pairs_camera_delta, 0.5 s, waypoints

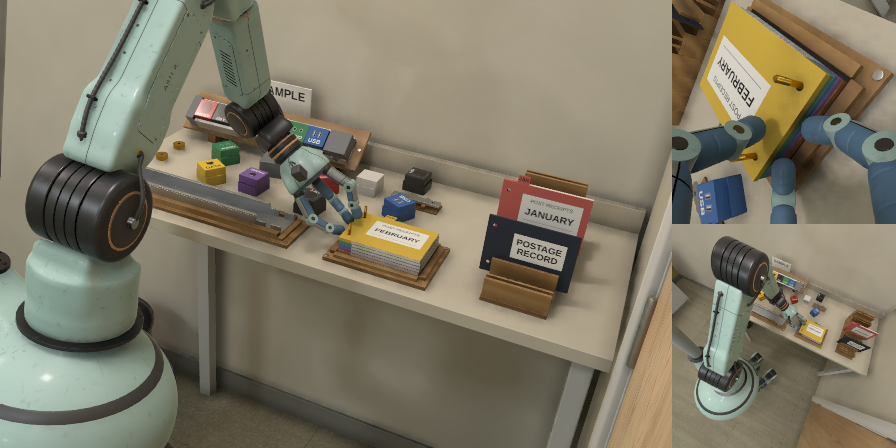R 19 -9 1337, 66 75 6, -63 50 59, 29, tips 0 -23 147, 19 11 147, -20 11 147. Base. Camera 698, 7 -87 -49

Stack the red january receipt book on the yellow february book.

position x=+0 y=-29 z=-14 rotation rx=+2.7 ry=+2.6 rz=-0.9 grip=-16 thumb thumb_x=+0 thumb_y=+6 thumb_z=-2 index index_x=-6 index_y=-4 index_z=-2 middle middle_x=+7 middle_y=-4 middle_z=-2 | base forward=+0 left=+0 turn_left=+0.0
